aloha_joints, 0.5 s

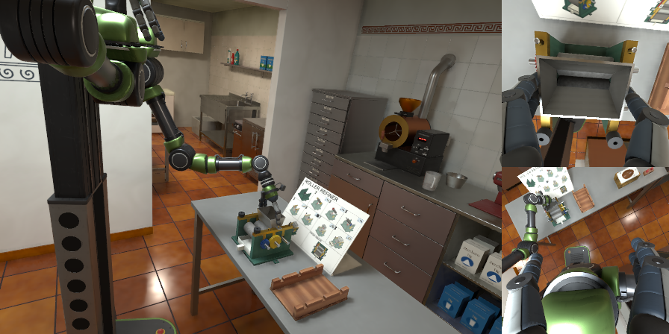R joints 90 101 135 -21 81 -13, 180 -247 1694, 43 0 -90, -2 -100 -1, 126, tips 0 -75 146, 12 74 147, -12 74 147. L joints -11 19 78 31 -69 113, 638 70 1008, 18 7 -98, 34 -94 0, 111, tips 0 62 146, 12 -66 147, -12 -65 147. Torso joints 823. Base. Camera 285 -1094 1666, 19 92 -34, 98 -16 10
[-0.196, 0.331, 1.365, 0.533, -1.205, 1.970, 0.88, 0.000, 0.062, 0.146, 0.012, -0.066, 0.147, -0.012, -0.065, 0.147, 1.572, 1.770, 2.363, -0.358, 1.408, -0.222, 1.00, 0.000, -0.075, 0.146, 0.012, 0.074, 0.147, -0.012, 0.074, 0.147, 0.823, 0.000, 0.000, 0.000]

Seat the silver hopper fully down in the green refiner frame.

[-0.196, 0.333, 1.364, 0.532, -1.207, 1.972, 0.76, 0.000, 0.047, 0.149, 0.012, -0.051, 0.149, -0.012, -0.051, 0.149, 1.573, 1.770, 2.362, -0.357, 1.408, -0.223, 1.00, 0.000, -0.075, 0.146, 0.012, 0.074, 0.147, -0.012, 0.074, 0.147, 0.823, 0.000, 0.000, 0.000]
